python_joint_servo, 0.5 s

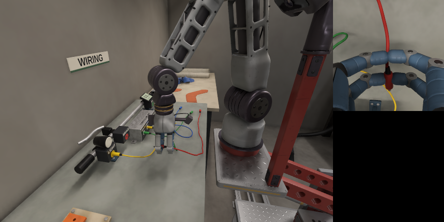R joints -32 7 139 1 34 -66, 570 181 101, -1 1 -100, -12 99 1, 0, tips 17 -6 129, 18 6 130, -18 10 128, -18 -11 128. Torso joints 387. Base. Camera 452 629 469, 22 -88 -42, -97 -22 -3
arm.servo_j([-0.566, 0.123, 2.430, 0.020, 0.594, -1.145])
arm.gripper.move(0.000)
arm.move_thumb(0.017, -0.006, 0.129)
arm.move_index(0.018, 0.006, 0.130)
arm.move_middle(-0.018, 0.010, 0.128)
arm.move_ring(-0.018, -0.011, 0.128)
torso.move(0.387)
base.move(0.000, 0.000, 0.000)

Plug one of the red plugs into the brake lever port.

arm.servo_j([-0.261, 0.266, 2.272, 0.017, 0.611, -1.313])
arm.move_thumb(0.018, 0.015, 0.110)
arm.move_index(0.018, -0.026, 0.099)
arm.move_middle(-0.018, -0.020, 0.103)
arm.move_ring(-0.018, 0.020, 0.102)
